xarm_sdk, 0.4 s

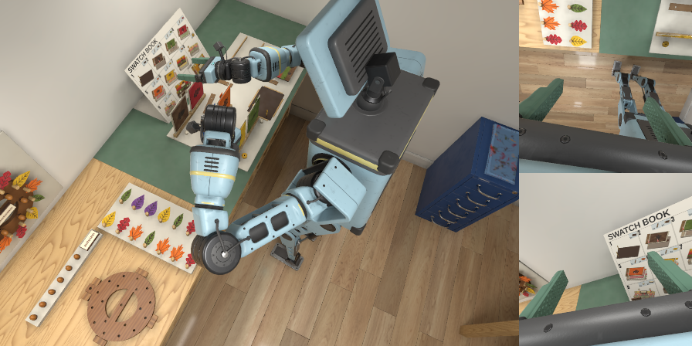R 648 45 1148, 92 31 -25, 25 -94 -25, 110. L 283 320 1229, 0 0 -100, 0 -100 0, 110. Base. Camera -29 696 2120, 21 -41 -89, -83 -55 6
right.set_servo_cartesian([647.5, 45.1, 1148.3, -135.5, -69.1, -27.7])
right.set_gripper_position(850)
left.set_servo_cartesian([282.7, 319.7, 1228.7, 179.9, 0.3, 0.0])
left.set_gripper_position(850)
base.move(0.0, 0.0, 0.0)

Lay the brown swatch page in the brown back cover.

right.set_servo_cartesian([625.5, 43.5, 1097.0, -168.2, -62.0, -0.9])
left.set_servo_cartesian([282.4, 319.6, 1228.5, 179.9, 0.3, 0.0])
base.move(0.0, 0.1, 0.0)
